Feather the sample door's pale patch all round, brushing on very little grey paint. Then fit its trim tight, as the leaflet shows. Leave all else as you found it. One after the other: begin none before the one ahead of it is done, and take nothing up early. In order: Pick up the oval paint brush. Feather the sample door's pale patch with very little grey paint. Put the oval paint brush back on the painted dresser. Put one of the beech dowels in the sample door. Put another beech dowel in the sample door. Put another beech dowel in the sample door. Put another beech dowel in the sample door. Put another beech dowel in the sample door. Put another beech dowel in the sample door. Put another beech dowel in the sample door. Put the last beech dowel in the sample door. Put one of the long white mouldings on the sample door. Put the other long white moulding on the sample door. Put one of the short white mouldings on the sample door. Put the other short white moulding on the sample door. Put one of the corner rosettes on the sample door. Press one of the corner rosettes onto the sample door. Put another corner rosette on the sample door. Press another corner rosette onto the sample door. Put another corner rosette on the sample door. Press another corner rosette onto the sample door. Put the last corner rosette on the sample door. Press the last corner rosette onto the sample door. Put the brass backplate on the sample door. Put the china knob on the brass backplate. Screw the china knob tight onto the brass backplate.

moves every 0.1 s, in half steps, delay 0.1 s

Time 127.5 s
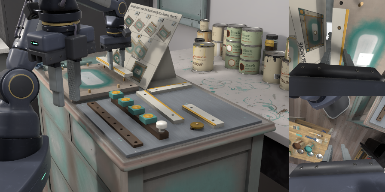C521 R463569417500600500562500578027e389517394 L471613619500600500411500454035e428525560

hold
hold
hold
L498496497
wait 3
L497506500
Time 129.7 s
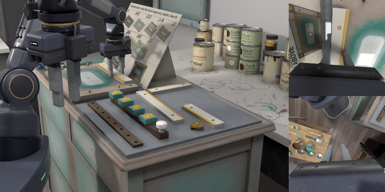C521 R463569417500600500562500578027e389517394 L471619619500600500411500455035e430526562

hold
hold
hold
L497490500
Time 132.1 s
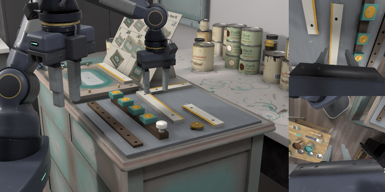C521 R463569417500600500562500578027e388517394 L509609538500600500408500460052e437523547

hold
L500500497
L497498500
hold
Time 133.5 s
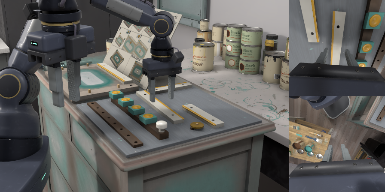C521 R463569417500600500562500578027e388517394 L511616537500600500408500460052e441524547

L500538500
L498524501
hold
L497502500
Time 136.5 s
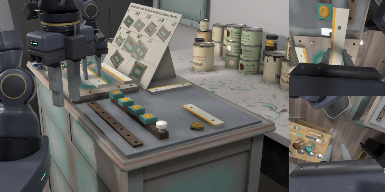C521 R463569417500600500562500578027e389517394 L448608579501600500410500457035e383518545

L408498561501496502500
L412502559
L426508548
L449516535
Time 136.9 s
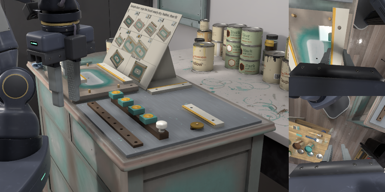C521 R463569417500600500562500578027e389517394 L430609591500600500411500455035e378519541

L472524520500498500500
L490522507
hold
hold
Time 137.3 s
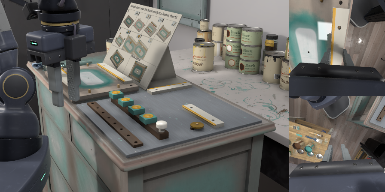C521 R463569417500600500562500578027e389517394 L424613595500600500411500454035e379518542

hold
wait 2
L502500499
hold
hold
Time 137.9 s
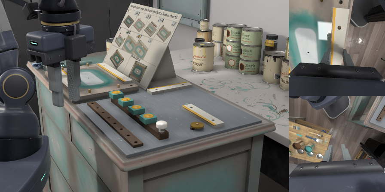C521 R463569417500600500562500578027e389517394 L425613595500600500411500454035e380518542

L499498498
hold
L499500498
L500506500
L498514501501500502500
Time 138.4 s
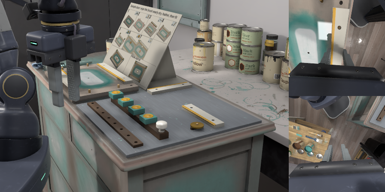C521 R463569417500600500562500578027e389517394 L425613594500600500411500454035e380518542

L498514501
L499512498
L499512498
L499514498
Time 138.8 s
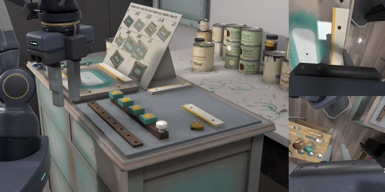C521 R463569417500600500562500578027e389517394 L425616595500600500411500454035e382518543

L500516500
L500516500
hold
hold
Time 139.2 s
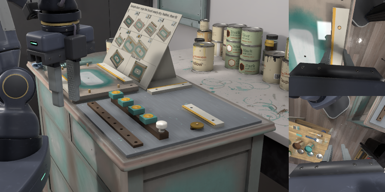C521 R463569417500600500562500578027e389517394 L425619595500600500411500454035e384518544

hold
L497506500500500500515
L497506500500500500511
hold
hold
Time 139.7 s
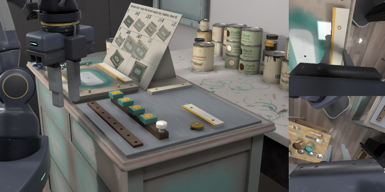C521 R463569416500600500562500578027e389517394 L425619595500600500411500454038e384518543

hold
hold
L500490500
L500470500
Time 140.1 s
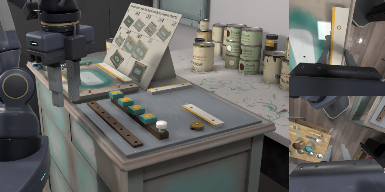C521 R463569417500600500562500578027e389517394 L425619595500600500411500454046e384518543

L513452493500506500500
L531446485500518500500
L557456476500528500500
L578476468500534500500
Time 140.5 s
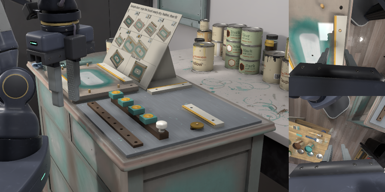C521 R463569417500600500562500578027e389517394 L431609592500600501406500465046e380519542

L589494463498536501538
L591500462500538500500
L592500460500540500500
L592498460499538498500
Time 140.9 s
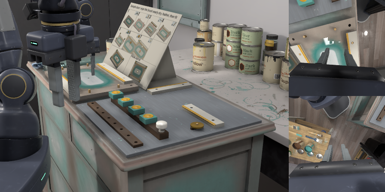C521 R463569417500600500562500578027e389517394 L450609584499600501400499492052e389518548

L592498460499538498500
L591500462499538498500
L591500462500538500500
L591498462502538499500
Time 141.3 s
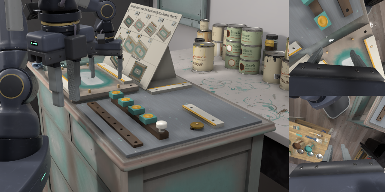C521 R463569417500600500562500578027e389517394 L470609576499600500402499520084e404517551

L589498463500538497500
L589498463499538498500
L589500463500538500500
L590500460500538500500
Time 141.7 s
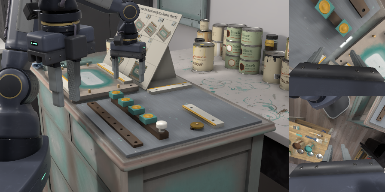C521 R463569417500600500562500578027e389517394 L490609569499600500411499546084e421519551

L588498468499538498500
L590498482499538498500
L586498507502538499500
L580500539502538499500
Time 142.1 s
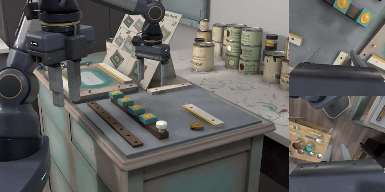C521 R463569417500600500562500578027e388517394 L510609565499600500428499570084e437523549

L568500557499536498500
L555500559499536498500
L541502547500532500500
L528504532502524499500
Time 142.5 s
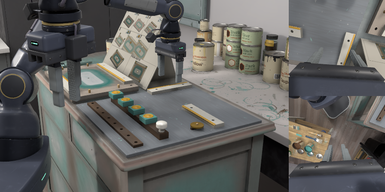C521 R463569417500600500562500578027e388517394 L522609576499600500448500586084e450532553

L516506518502514499500
hold
hold
hold
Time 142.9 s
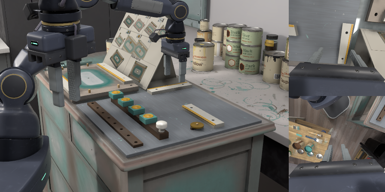C521 R463569417500600500562500578027e388517394 L524610579500600500454500589084e452534553

hold
hold
L497496500
hold
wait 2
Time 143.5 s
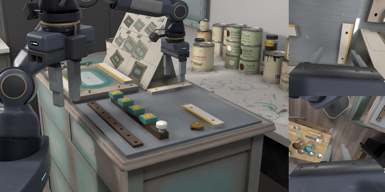C521 R463569417500600500562500578027e388517394 L524610579500600500454500589084e452534553

L495516504499502498500
L493536510
L493550510
L493552507
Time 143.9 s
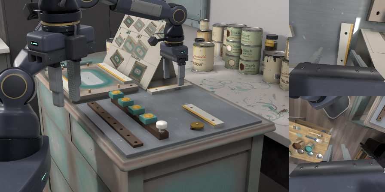C521 R463569417500600500562500578027e388517394 L523616580500600500455500589084e453535555

L496538505
L497522502
L497508500500502500500
hold
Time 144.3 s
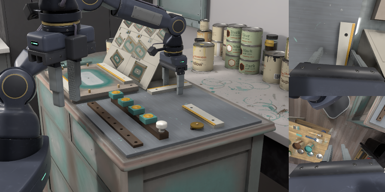C521 R463569417500600500562500578027e388517394 L523622581500600500455500589084e454536555

L499498498500500500500
L499498498500500500460
L499498498500500500460
L497498500500500500460
hold
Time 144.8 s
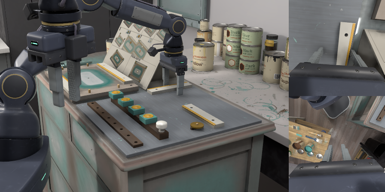C521 R463569417500600500562500578027e388517394 L523623581500600500455500589075e454537555

L497498500500500500460
L499498498500500500460
L499498498500500500460
L497498500500500500464
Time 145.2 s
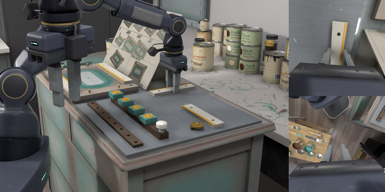C521 R463569417500600500562500578027e388517394 L523622581500600500455500589035e454537555

L496496498
L499484496
L501468492
L498450484
L492442479
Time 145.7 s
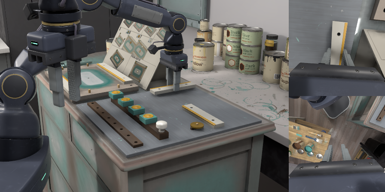C521 R463569417500600500562500578027e388517394 L524618580500600500455500589035e453535554

L475446476
L457458474
L428474466
L406490459
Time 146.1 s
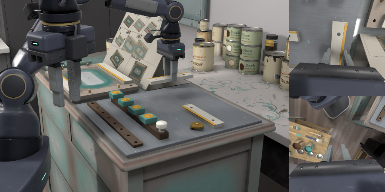C521 R463569417500600500562500578027e388517394 L517608575500600500455500589035e443527552

L391496468
L386498489
L383498508
L385498522
